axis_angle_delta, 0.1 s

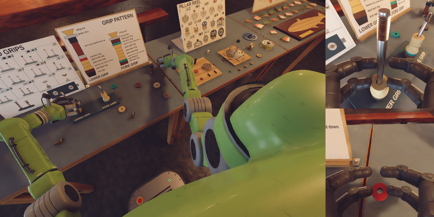R 755 -435 847, 87 1 -50, 2 -100 0, 11, tips 18 -18 128, 18 8 127, -18 19 130, -18 -19 130. L 656 140 889, 56 -66 -50, -76 -65 0, 14, tips 18 20 129, 18 -10 127, -18 -19 130, -18 19 130. Base. Camera 93 -36 1450, 46 -27 -85, -51 -86 0

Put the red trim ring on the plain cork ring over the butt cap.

right position: -0.2 0.7 2.0; rotation: 0.04 0.06 1.00 1.0; gripper: 1.0; thumb: 0.0 0.0 0.0; index: 0.0 0.0 0.0; middle: 0.0 -0.9 -0.4; ring: 0.0 1.0 -0.4
left position: 0.0 0.0 -0.2; gripper: 2.1; thumb: 0.0 0.5 0.3; index: 0.0 -0.8 0.4; middle: 0.0 0.1 0.1; ring: 0.0 -0.1 0.1
base: 0.0 0.0 0.0
